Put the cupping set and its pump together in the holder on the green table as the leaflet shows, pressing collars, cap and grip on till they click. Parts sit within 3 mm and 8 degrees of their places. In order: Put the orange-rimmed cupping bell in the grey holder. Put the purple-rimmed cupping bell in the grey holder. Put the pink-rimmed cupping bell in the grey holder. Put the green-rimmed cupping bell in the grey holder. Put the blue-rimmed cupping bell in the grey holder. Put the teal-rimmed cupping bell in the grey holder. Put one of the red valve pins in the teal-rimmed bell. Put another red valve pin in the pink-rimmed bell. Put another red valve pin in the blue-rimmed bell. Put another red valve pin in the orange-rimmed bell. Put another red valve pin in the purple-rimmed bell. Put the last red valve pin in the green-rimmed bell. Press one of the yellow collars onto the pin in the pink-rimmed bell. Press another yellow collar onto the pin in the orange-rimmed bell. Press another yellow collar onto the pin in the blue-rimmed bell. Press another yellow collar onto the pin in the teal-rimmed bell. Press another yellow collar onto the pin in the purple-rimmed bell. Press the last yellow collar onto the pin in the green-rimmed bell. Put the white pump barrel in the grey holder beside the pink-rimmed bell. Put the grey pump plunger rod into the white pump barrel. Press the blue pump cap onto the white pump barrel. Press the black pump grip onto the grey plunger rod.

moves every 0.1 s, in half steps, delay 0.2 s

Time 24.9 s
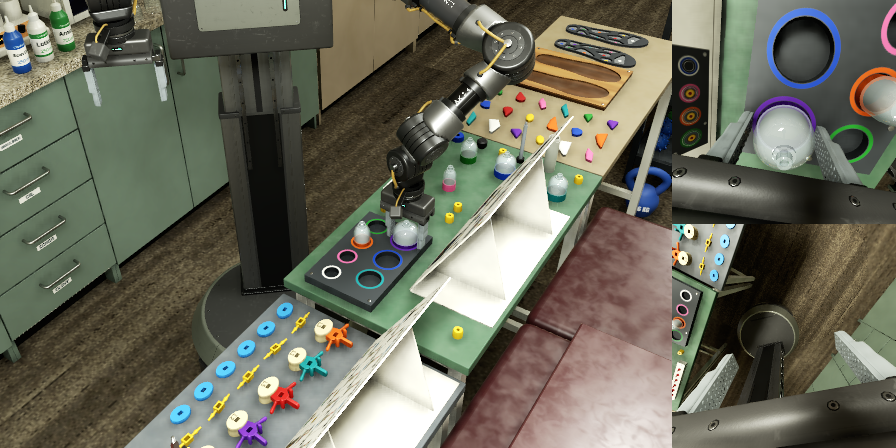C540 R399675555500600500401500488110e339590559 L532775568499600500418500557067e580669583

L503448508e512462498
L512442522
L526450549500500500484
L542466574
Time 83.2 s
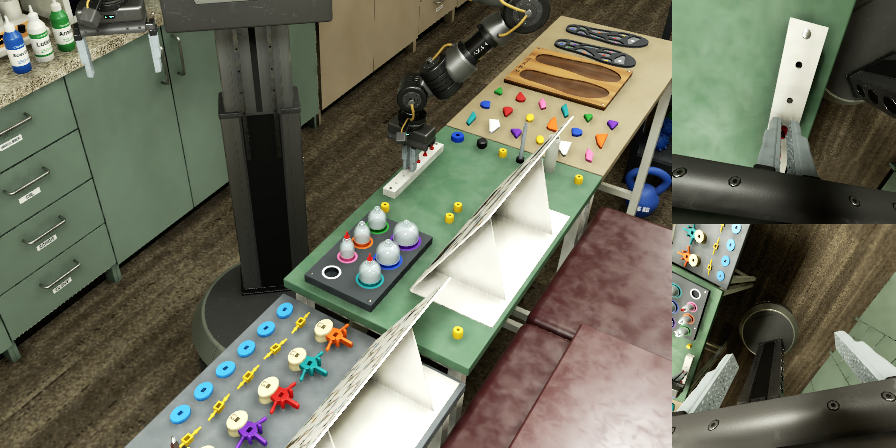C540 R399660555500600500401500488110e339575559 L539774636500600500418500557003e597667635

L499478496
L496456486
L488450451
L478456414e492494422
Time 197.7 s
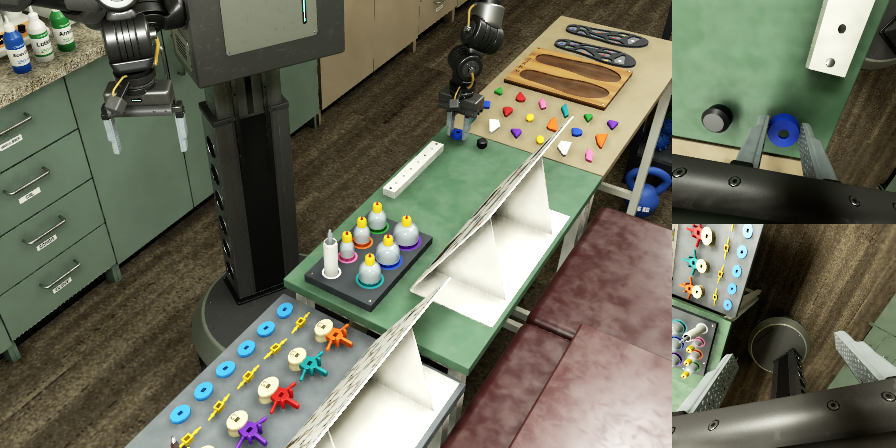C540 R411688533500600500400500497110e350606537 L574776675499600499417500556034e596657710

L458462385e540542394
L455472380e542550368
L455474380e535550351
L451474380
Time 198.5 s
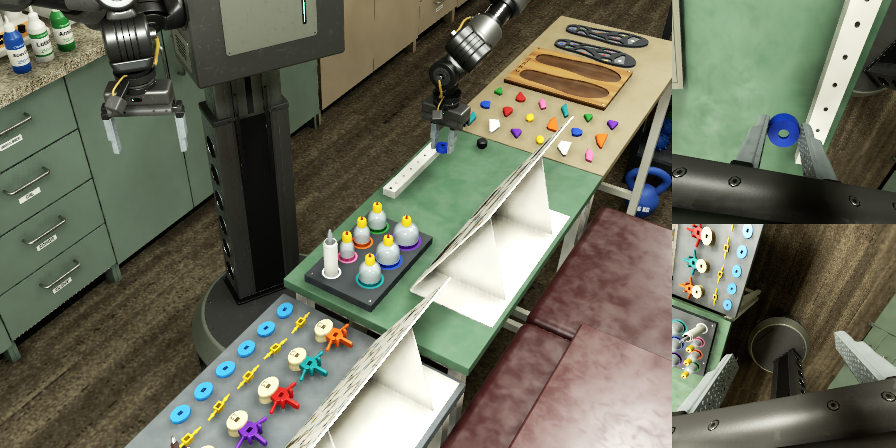C540 R411688533500600500400500497110e350607537 L558762636499600499418500557034e605668672

L436474391e456460313
L431474394e447462332
L427472396
L423472399e428464364
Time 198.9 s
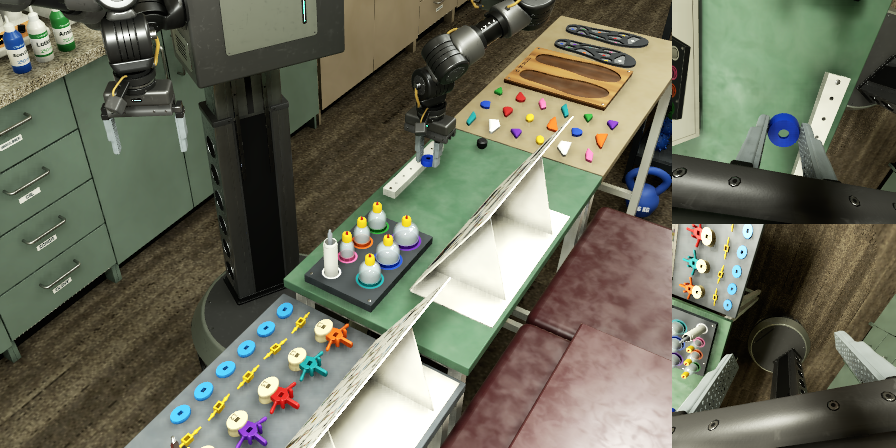C540 R411688533500600500400500497110e350606537 L546757615500600499418500557034e601665637

L424472401e421454375
L423474399e419454387
L424474401
L422474401
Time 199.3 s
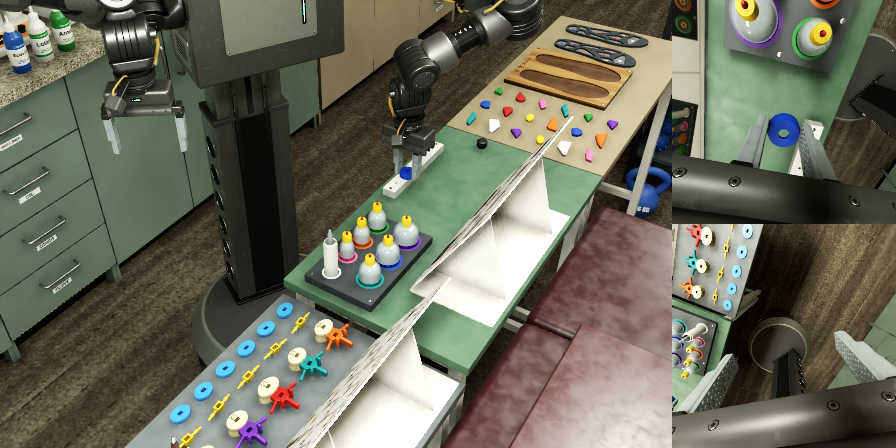C540 R411688533500600500400500497110e350606537 L532752596500600500418500557034e587658610

L421472399
L423472399
L423472399
L424474401e412476443
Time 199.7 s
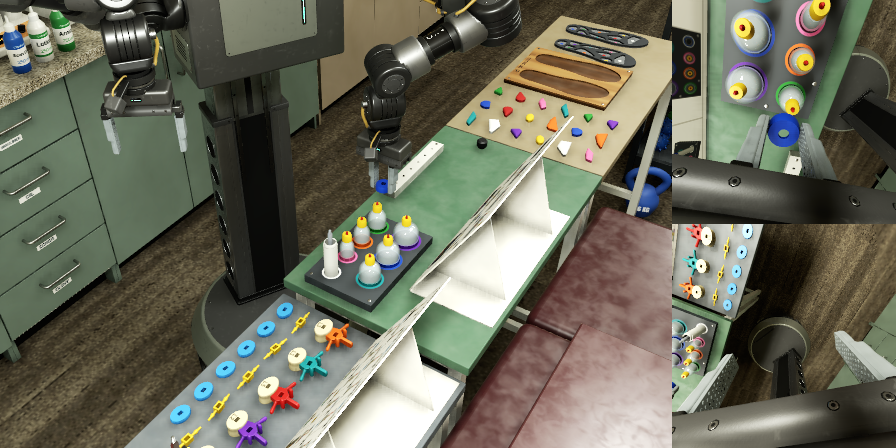C540 R411688533500600500400500497110e350607537 L517747577500600500418500557034e572653593

L422474401e404474446
L424474401e395458450
L424472401e392460456
L433482411
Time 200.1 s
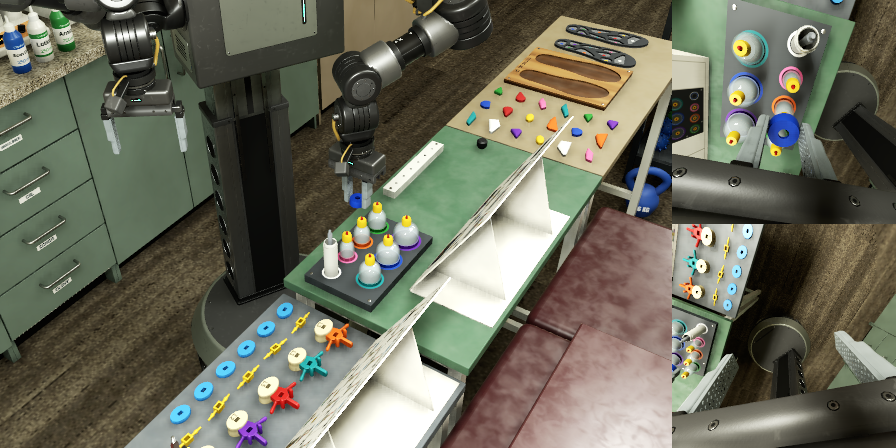C540 R411688533500600500400500497110e350606537 L503742559500600500418500557034e555648582

L447500433
L472514462
L489512483
hold
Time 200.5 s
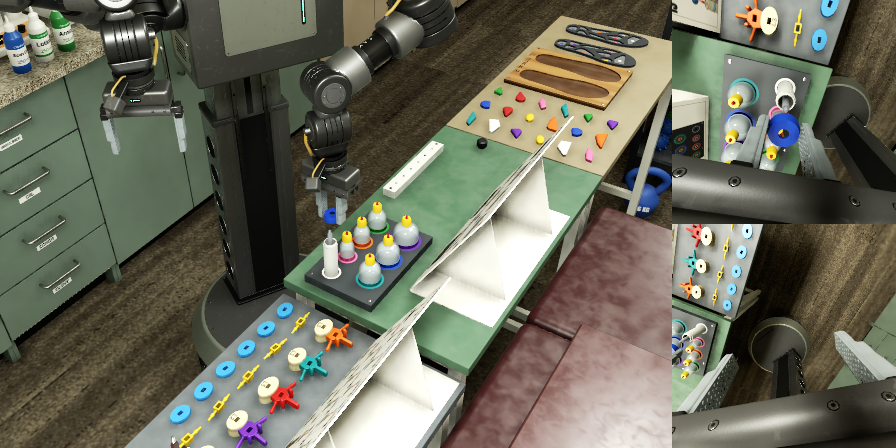C540 R410688533500600500400500497110e350607537 L491740543500600500418500557034e537644575

hold
L500500502
L500504500
L500516500
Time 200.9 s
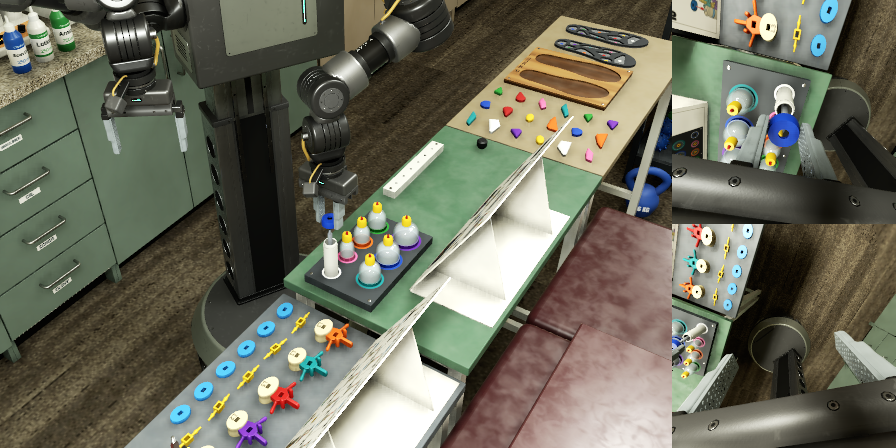C540 R411688533500600500400500497110e350607537 L490741542500600499418500557034e535645575

L498528502
L498530502
L500526502
L500532502
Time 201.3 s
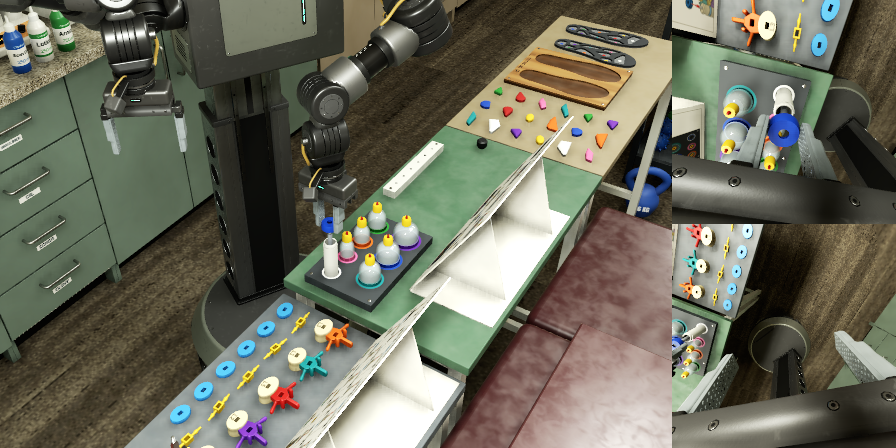C540 R411688533500600500400500497110e350607537 L490745542500600500418500557034e534648574

L500542502
L500544500
L500538500
L500526500
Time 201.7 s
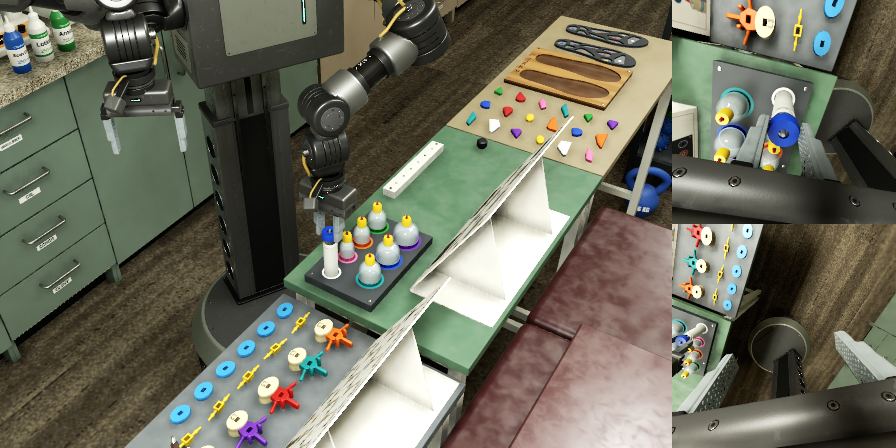C540 R410688533500600500400500497110e350607537 L490751542500600500418500557034e534652574

L500518500
L500510500
L500508502
L500500500
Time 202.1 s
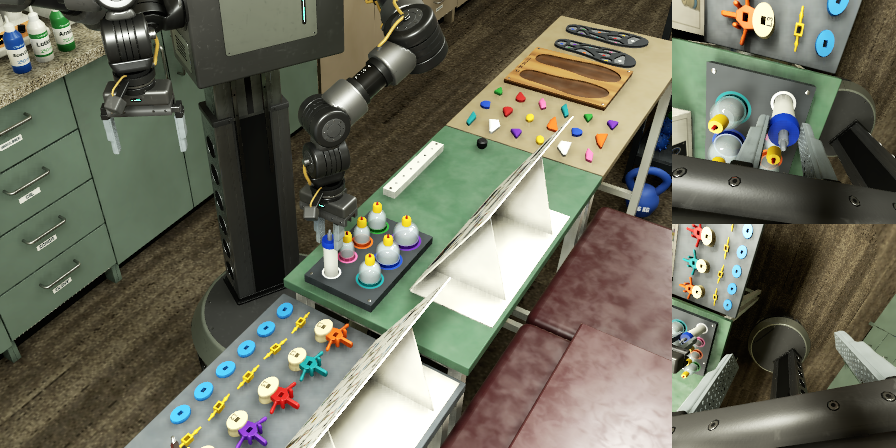C540 R410688533500600500400500497110e350607537 L490755542500600499418500557034e533656574

L502490500
L502488500
hold
hold
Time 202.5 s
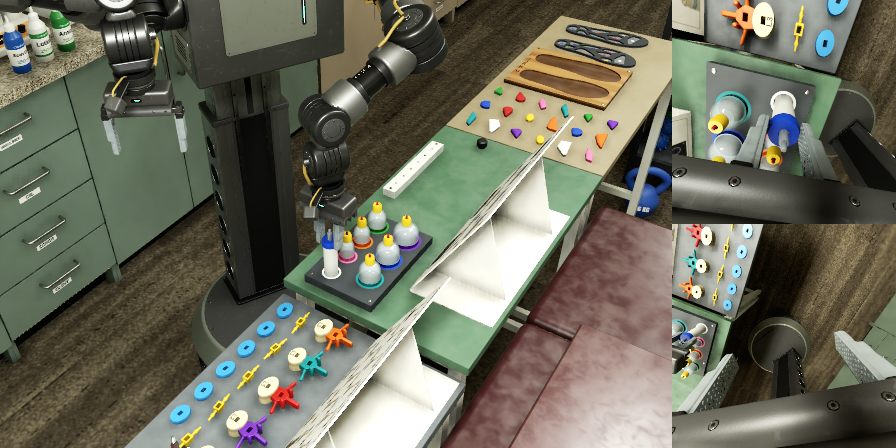C540 R411688532500600500400500497110e350607537 L490754542500600499418500557034e533655574

hold
hold
hold
L500504500
L500508502
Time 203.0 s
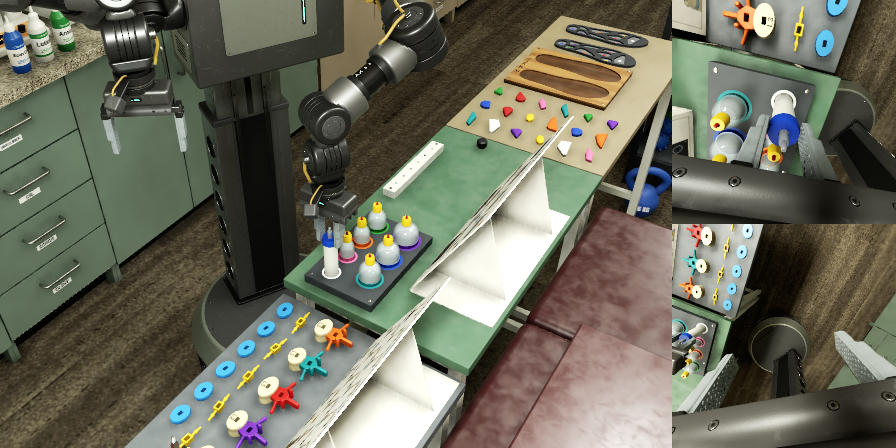C540 R411688533500600500400500497110e350607537 L490754542500600499418500557034e533655574

L498508502
L500506500500500500515
L500502500500500500513
hold
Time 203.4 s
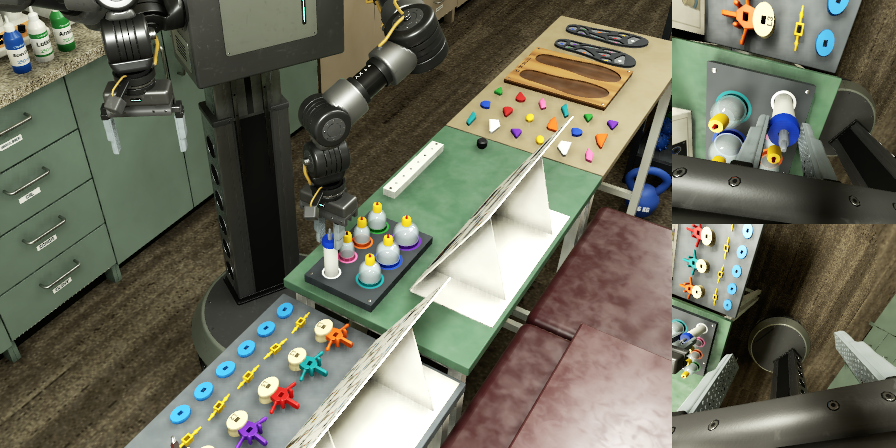C540 R411688533500600500400500497110e350607537 L490755542500600499418500557034e533656574

hold
L502498502
L508482511e510478500
L520466523
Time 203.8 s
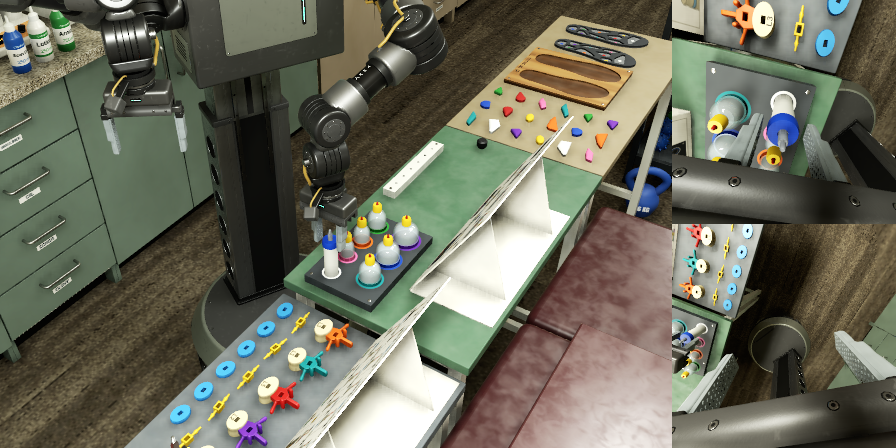C540 R411688533500600500400500497110e350607537 L490755542500600499418500557047e533656574

L543472552
L563492579500500500497
L578506597
L581510603
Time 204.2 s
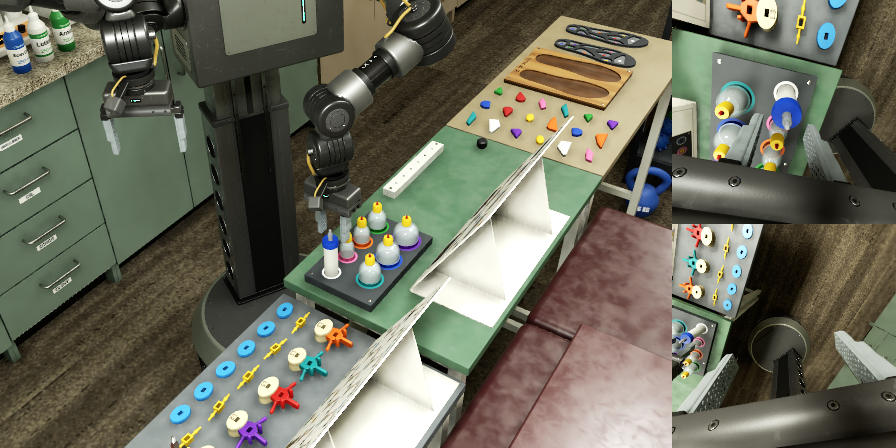C540 R410688533500600500400500497110e350606537 L495751549500600499418500557047e543652577

L581510603e595500548
L581510603e589500553
L581510601e590500559
L581510601e589506565
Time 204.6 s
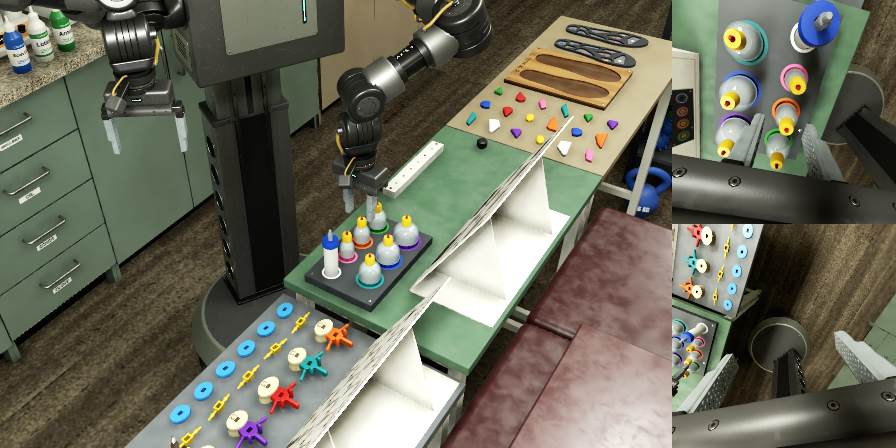C540 R411688533500600500400500497110e350606537 L508752565500600499418500557044e557653584

L581512601e584506570
L581510601
L581510601
L579512603
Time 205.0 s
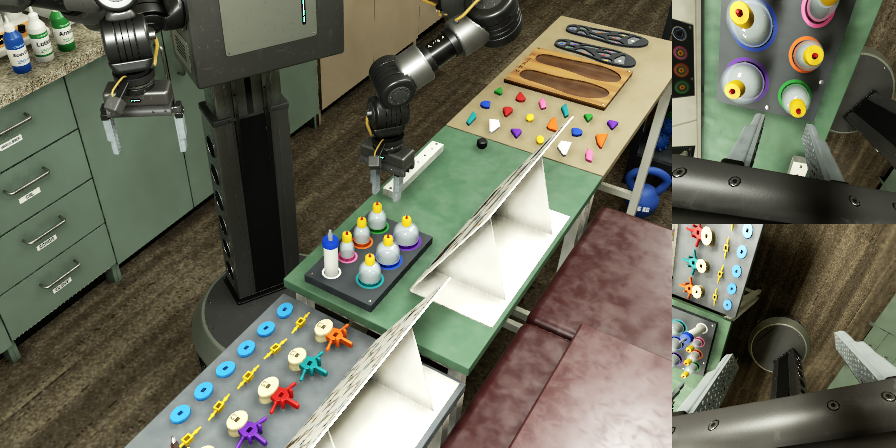C540 R410688533500600500400500497110e350607537 L523754584500600499418500557044e574653595

L579510603
L579510603e580528633
L579510601
L581512603
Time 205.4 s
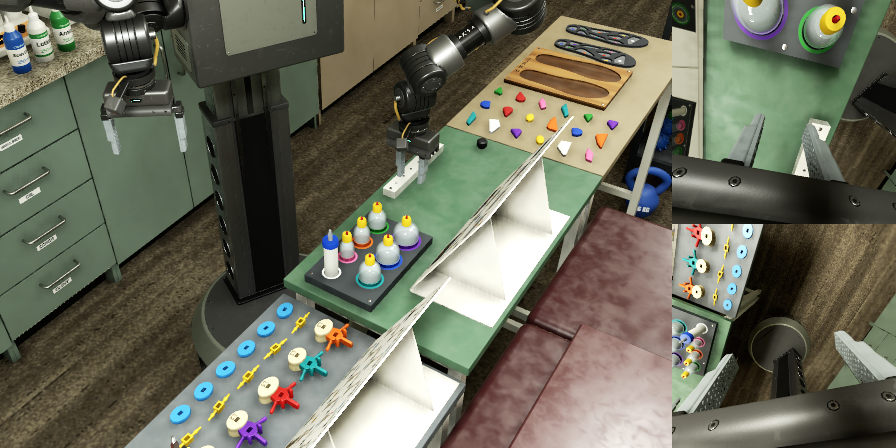C540 R410688533500600500400500497110e350606537 L538756603499600499418500557044e590655614

L581510601e552516674
L579510603e538514688
L579510601
L579510603502500500500
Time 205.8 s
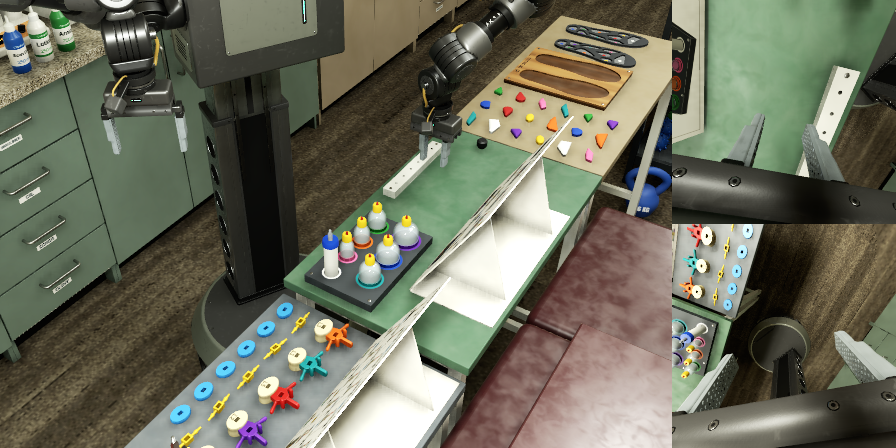C540 R411688533500600500400500497110e350606537 L553758621499600499418500557044e603660643

L581510601
L579510601
L579510601
L579510601
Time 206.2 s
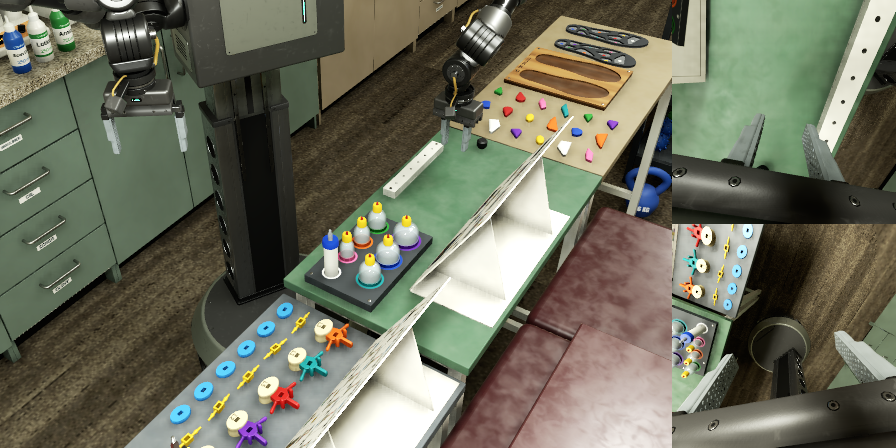C540 R411688533500600500400500497110e350606537 L568760640499600500418500557044e605659679

L574518596
L568528586
L548544561
L530550534
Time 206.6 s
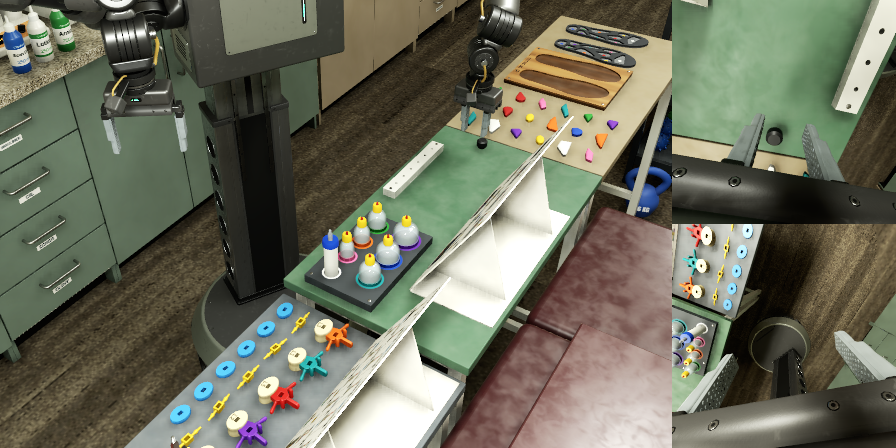C540 R411688533500600500400500497110e350606537 L583762658500600500418500557044e597656706

L512538512
L505516503
hold
hold
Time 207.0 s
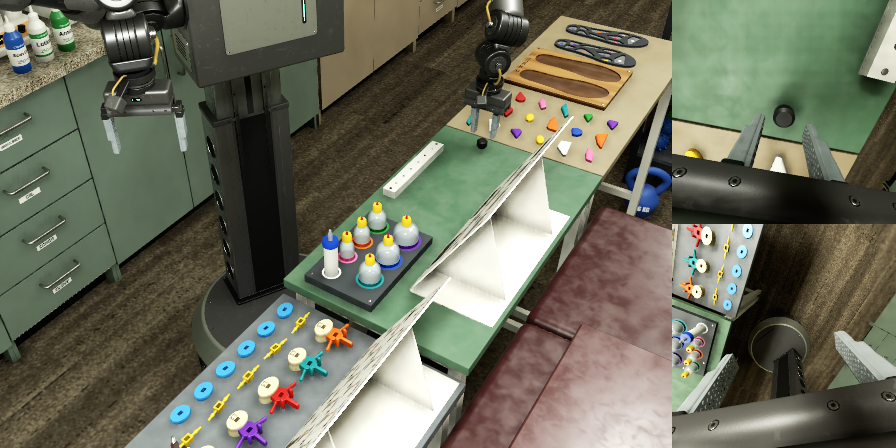C540 R411688533500600500400500497110e350606537 L590770667500600500418500557044e596656710

hold
hold
L500518498500500500493
L500534498
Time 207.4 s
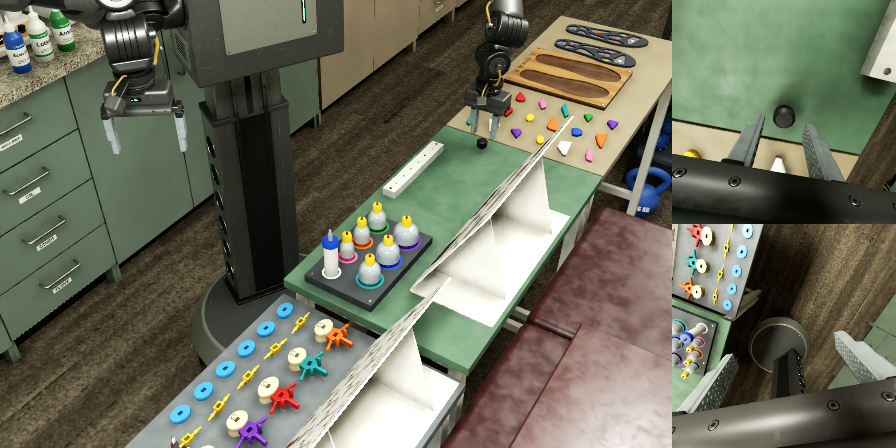C540 R410688533500600500400500497110e350606537 L590771667500600500418500557044e596656710

L498544500
L500540500
L500528500
L500514500
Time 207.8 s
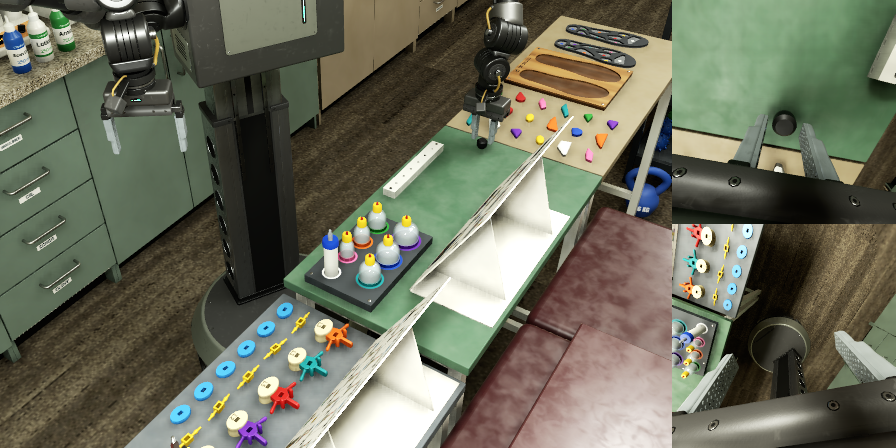C540 R411688533500600500400500497110e350606537 L590776667500600500418500557037e598657706

L498504498
hold
hold
L500500500500500500479
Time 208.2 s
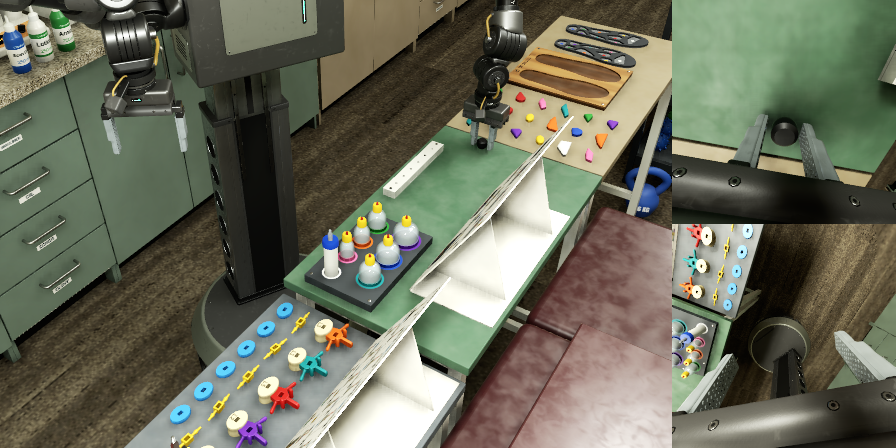C540 R411688533500600500400500497110e350606537 L590779667500600500418500557037e599659703

hold
hold
hold
L498496498
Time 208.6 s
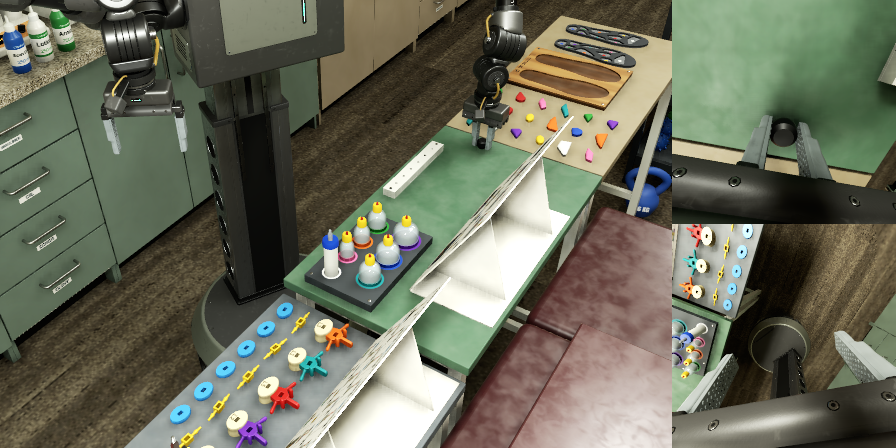C540 R411688533500600500400500497110e350606537 L590779667500600500418500557027e599659703

L492480489
L480460475
L459454446
L437460421e517516453
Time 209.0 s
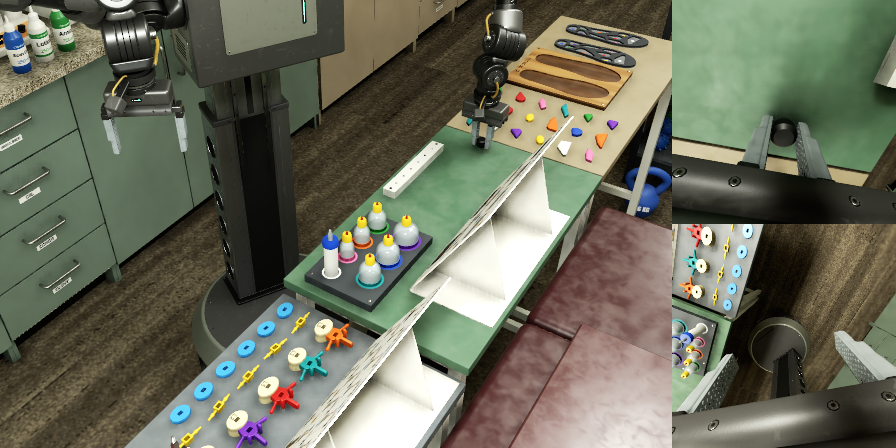C540 R411688533500600500400500497110e350606537 L589777666500600500418500557026e599659703

L426468404e528528421
L422470401e529534400
L424468401e528530380
L424468401e523528363
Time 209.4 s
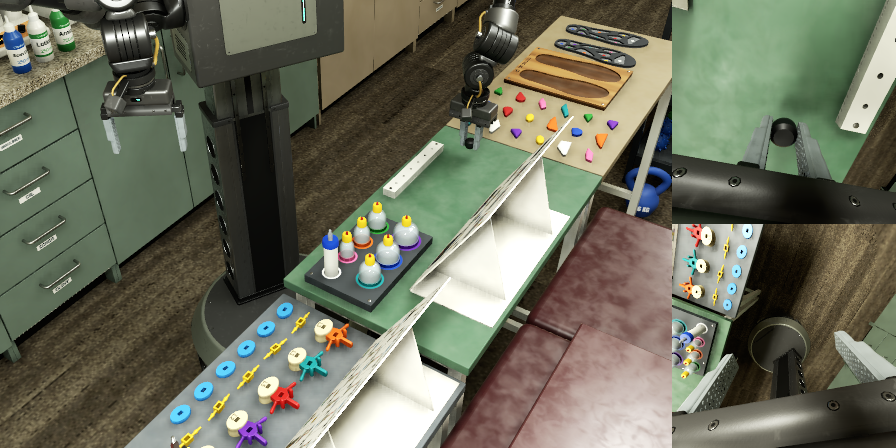C540 R410688533500600500400500497110e350606537 L577770652500600499418500557026e601661696

L424468401e514522348
L422468401e502518336
L422468401500500500500e492508331
L422468401
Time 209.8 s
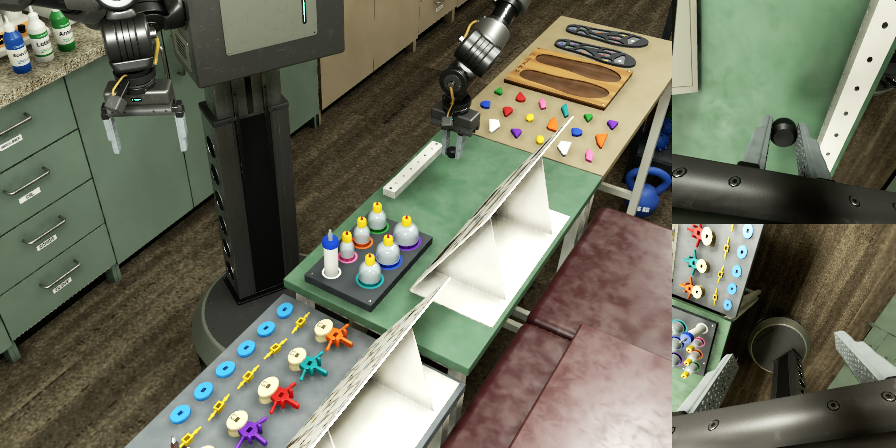C540 R411688533500600500400500497110e350606537 L563764633500600499418500557026e605666672

L424468403e465484329
L422468403e453468331
L424468403e443464345
L422468403e431456355
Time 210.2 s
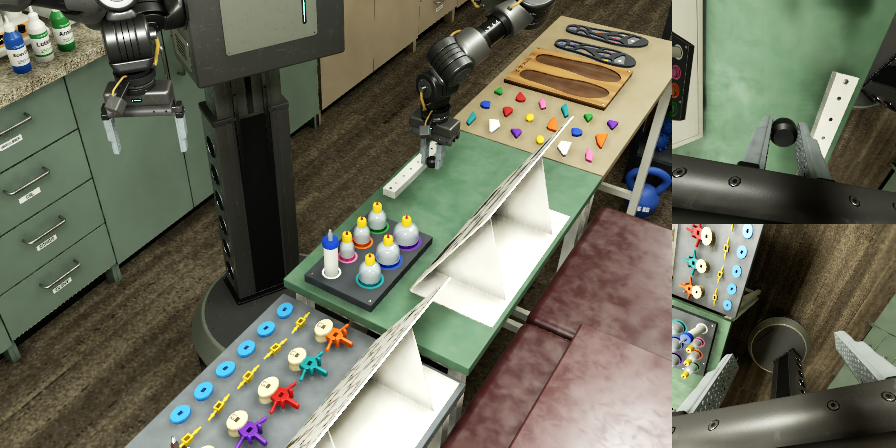C540 R411688533500600500400500497110e350606537 L548758615500600499418500557026e601666640

L422468401e426448368
L422468403
L422468403
L424468405
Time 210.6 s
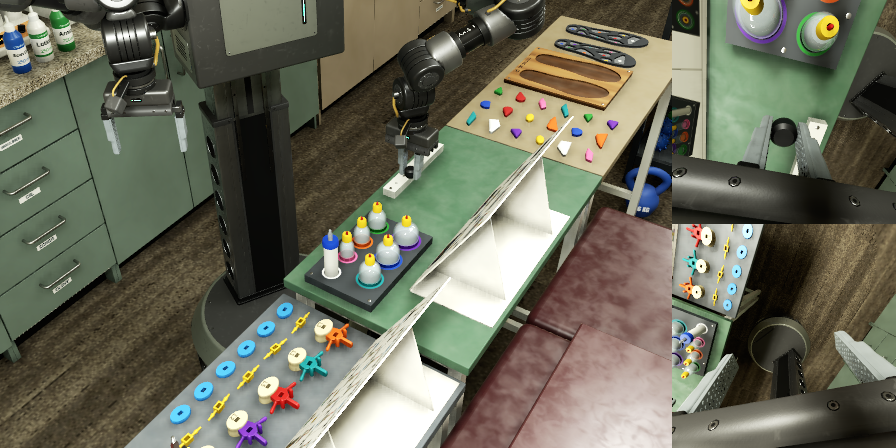C540 R411688533500600500400500497110e350606537 L534752597500600500418500557026e589658612

L424466403
L424468403
L422468403498500500500e413470435
L422468405
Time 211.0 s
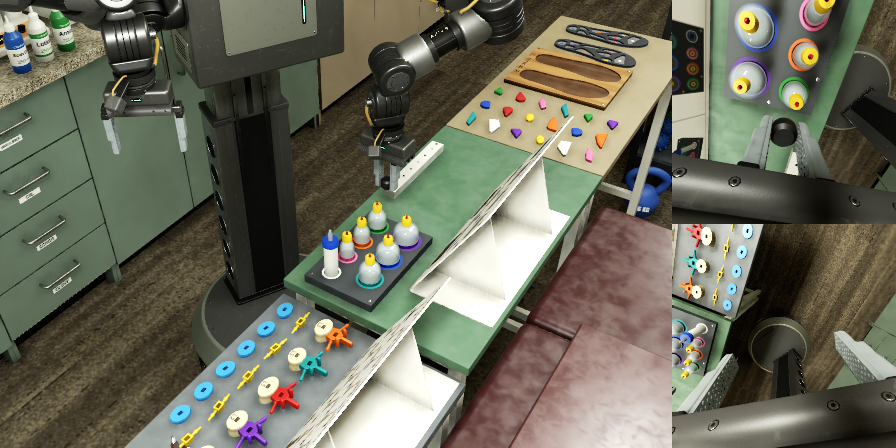C540 R411688533500600500400500497110e350606537 L519746579500600500418500557026e574652595

L422466403e404460444
L422466403e403456451
L424468403e400462455
L427474408e403478463
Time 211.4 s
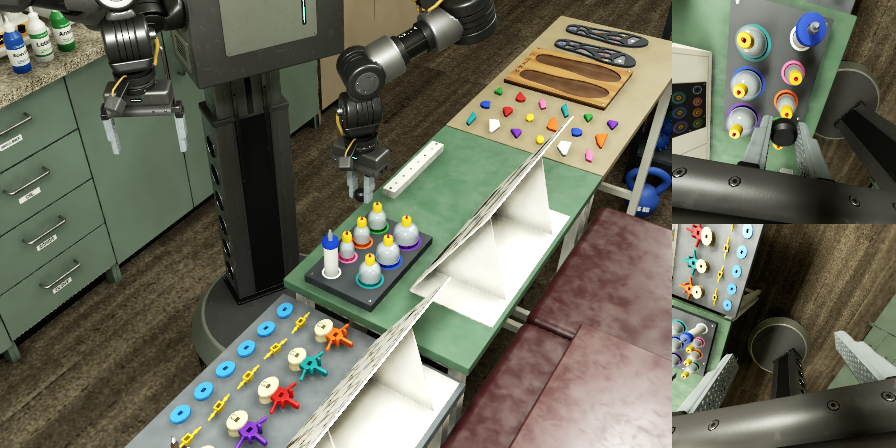C540 R411688533500600500400500497110e350607537 L505740560500600500418500557026e558647584

L441488424
L459508448
L480514475
hold
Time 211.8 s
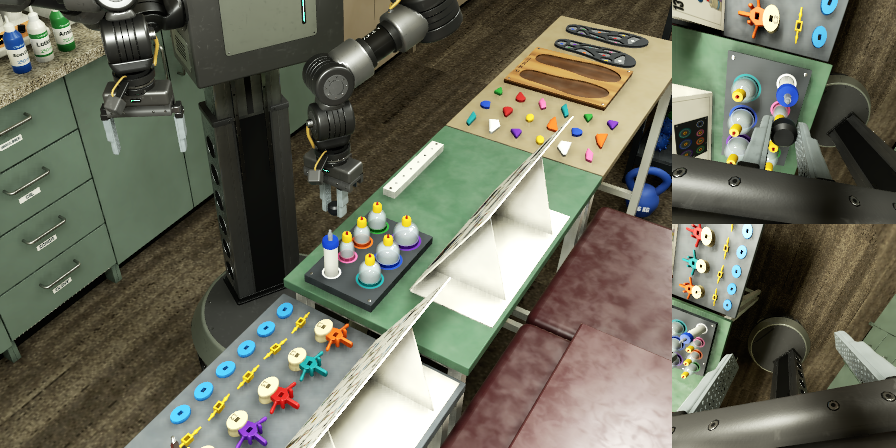C540 R410688533500600500400500497110e350606537 L492736544500600500418500557026e539642576

hold
hold
hold
L500518500
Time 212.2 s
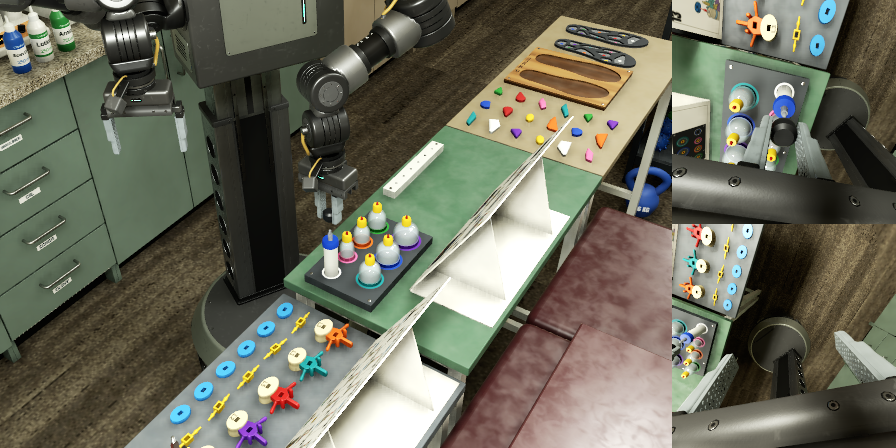C540 R411688533500600500400500497110e350606537 L490738542500600499418500557026e535643575

L500534500
L500540502
L500530502
L500522500
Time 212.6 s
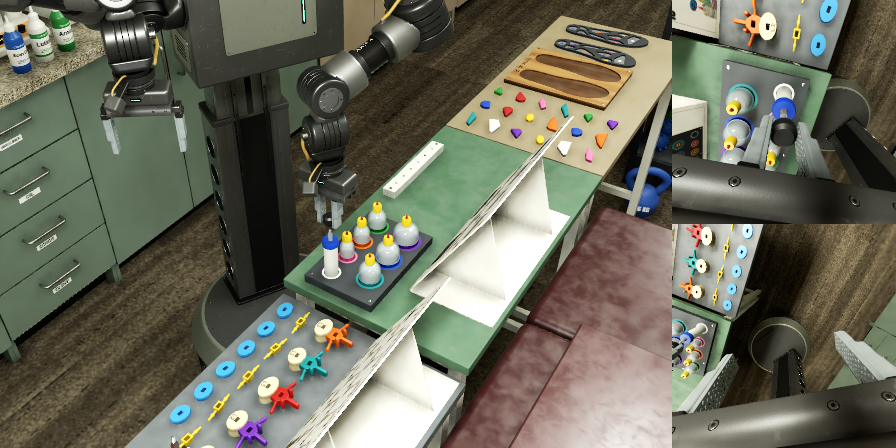C540 R410688533500600500400500497110e350606537 L490742542500600499418500557026e535645575

L500520502
L500518502
L500516500
hold
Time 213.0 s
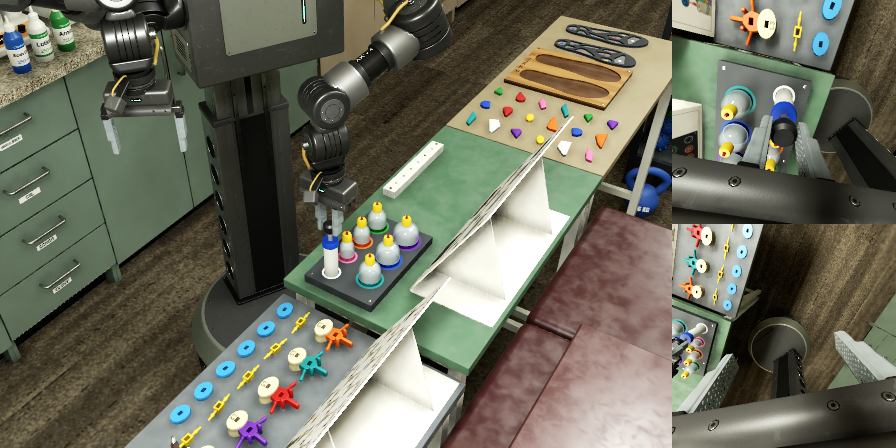C540 R410688533500600500400500497110e350606537 L490746543500600499418500557026e535649574

L500504500
L500494500
L500480500
L502470500
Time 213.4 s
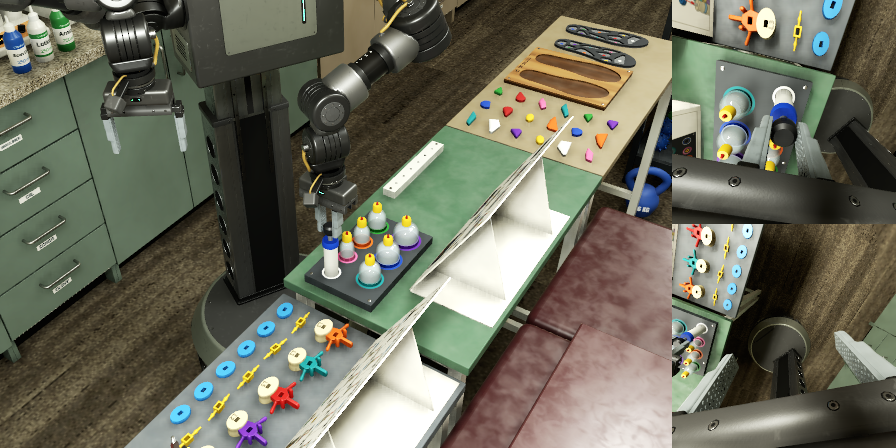C540 R410688533500600500400500497110e350606537 L490747543500600499418500557026e534650574

L500466502
L500476502
hold
hold
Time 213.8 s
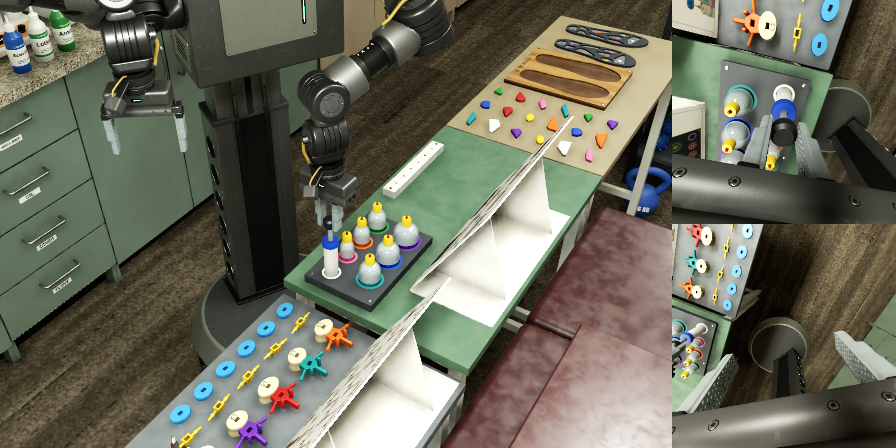C540 R411688533500600500400500497110e350606537 L490742543500600499418500557026e535647575

hold
hold
hold
L500510500e496500499
L500520500
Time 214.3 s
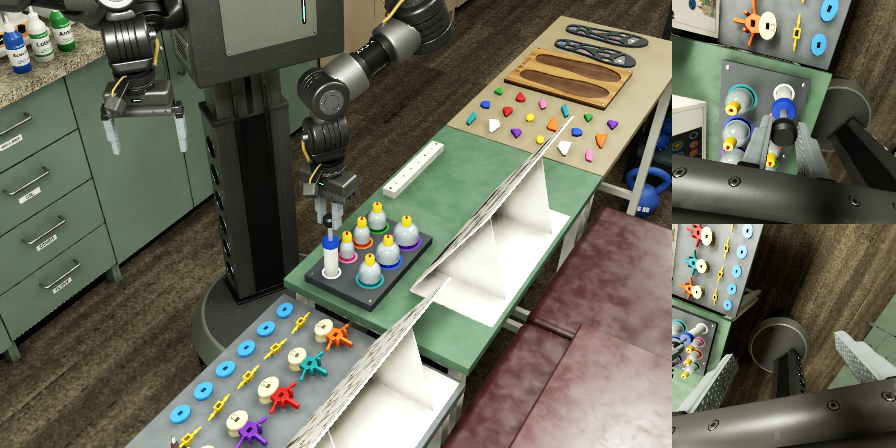C540 R411688533500600500400500497110e350606537 L490742542500600499418500557026e535647575

L500526500
L500524500
L500518502
L500510502500500500514
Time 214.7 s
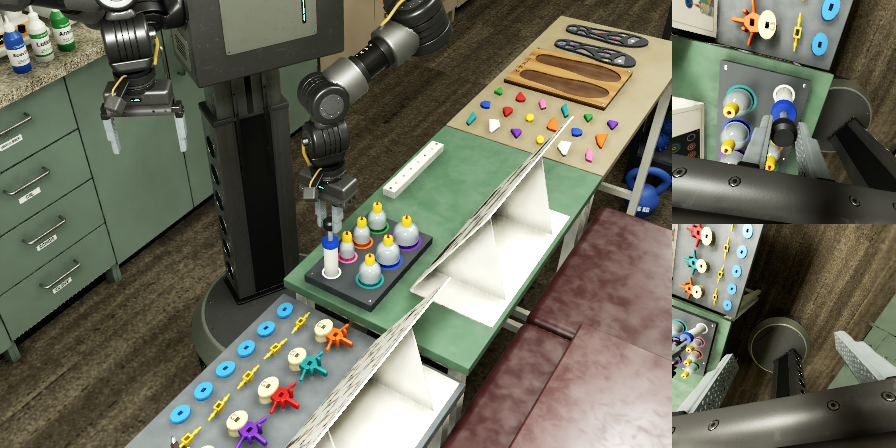C540 R410688533500600500400500497110e350606537 L490744542500600499418500557026e535648575

hold
hold
L500500500
hold
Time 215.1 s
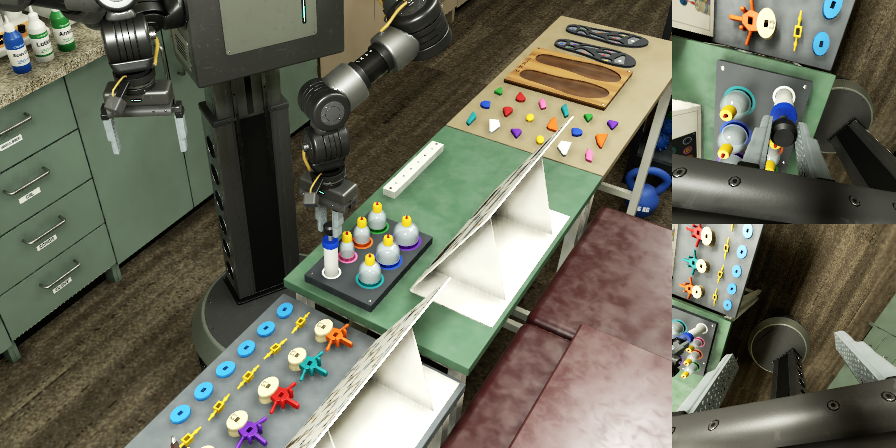C540 R411688533500600500400500497110e350606537 L490747543500600499418500557027e534650574

hold
L500496500
L500482500
L500462500500500500540
L500440500500500500540
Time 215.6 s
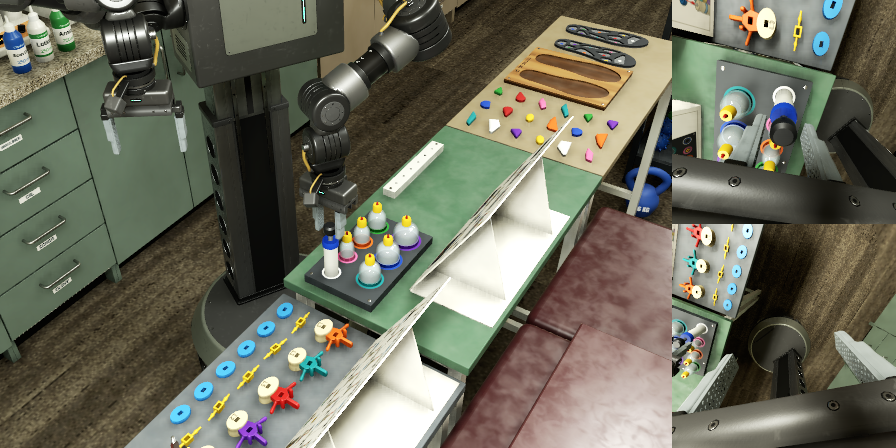C540 R411688533500600500400500497110e350606537 L490747543500600499418500557040e534650574

L500426502500500500540
L502412500500500500540
L500412502500500500536e506432511
L500424500e496430511
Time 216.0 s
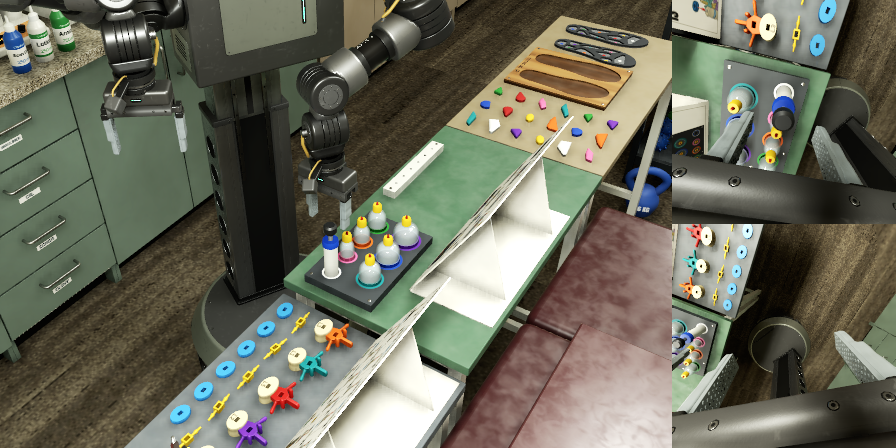C540 R411688533500600500400500497110e350606537 L490737542500600499418500557074e536643575

L498444500e489438510
L500468500e493460507
hold
hold
